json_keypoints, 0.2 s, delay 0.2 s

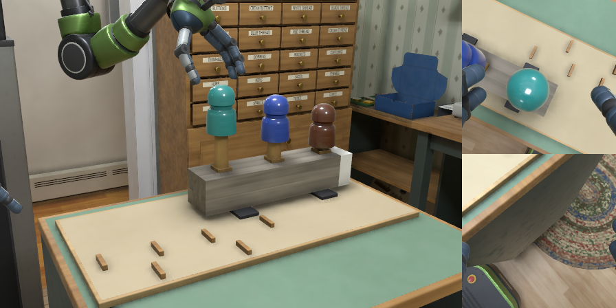R 515 -7 83, 39 43 -82, 80 -60 7, 126, tips 0 -75 146, 12 74 147, -12 74 147. L 495 401 285, 49 19 -85, 36 -93 0, 98, tips 0 58 146, 12 -57 147, -12 -57 147. Base. Camera 1310 -27 433, -83 47 -32, 49 87 2
{"right": {"points": [468.4, -57.8, 180.8, 457.1, 37.1, 77.8, 573.8, -50.3, 88.3], "thumb": [0.0, -74.8, 145.6], "index": [11.5, 73.6, 146.7], "middle": [-11.5, 73.6, 146.7]}, "left": {"points": [436.8, 377.9, 387.5, 516.4, 345.7, 285.0, 473.9, 455.7, 285.3], "thumb": [0.0, 58.0, 145.7], "index": [11.5, -56.7, 147.1], "middle": [-11.5, -57.2, 147.0]}, "base": [0.0, 0.0, 0.000]}

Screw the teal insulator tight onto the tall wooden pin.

{"right": {"points": [468.1, -58.4, 181.0, 456.9, 36.5, 78.0, 573.5, -50.9, 88.4]}, "left": {"points": [424.6, 257.3, 403.7, 506.9, 229.2, 301.5, 456.3, 338.0, 301.2], "thumb": [0.0, 58.4, 145.5], "index": [11.5, -57.2, 146.9], "middle": [-11.5, -57.7, 146.7]}, "base": [0.0, -0.2, 0.000]}
